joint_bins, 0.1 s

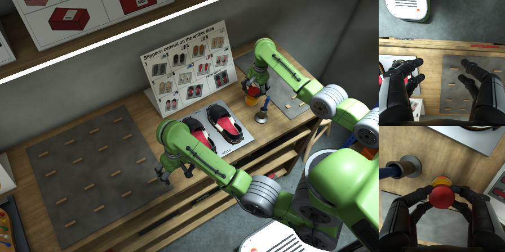R joints -9 33 34 34 44 -125 30, 642 -112 79, 0 0 -100, 92 38 0, 31, tips 19 -23 145, 18 24 146, -18 26 146, -18 -25 145. L joints 30 -18 93 44 105 165 -14, 435 401 183, 1 0 -100, -3 100 0, 74, tips 19 45 147, 18 -45 147, -18 -45 147, -18 44 147. Torso joints 741. Base. Camera 8 597 1192, 47 -28 -84, -51 -86 0

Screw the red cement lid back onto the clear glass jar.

128 128 130 127 129 126 129 33 128 128 128 128 128 128 128 128 128 128 128 128 128 128 128 128 128 128 128 149 128 128 128 128 128 128 128 128 128 128 128 128 128 128 128 128
